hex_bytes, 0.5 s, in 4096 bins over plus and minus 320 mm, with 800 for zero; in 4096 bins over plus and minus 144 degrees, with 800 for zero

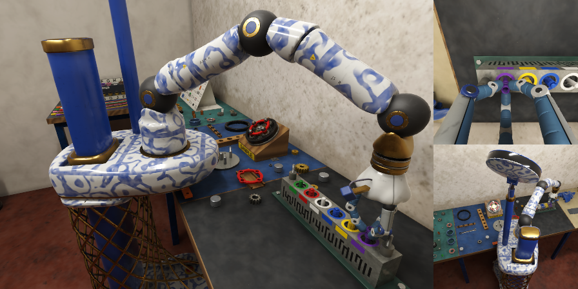R 311 398 423, -1 100 0, 16 0 99, 11, tips 0 -14 146, 12 7 146, -11 7 145. Base. Camera 509, -2 41 91, 100 4 0

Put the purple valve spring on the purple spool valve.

7FF800860800800800FFF800800800800800800800800800800800800
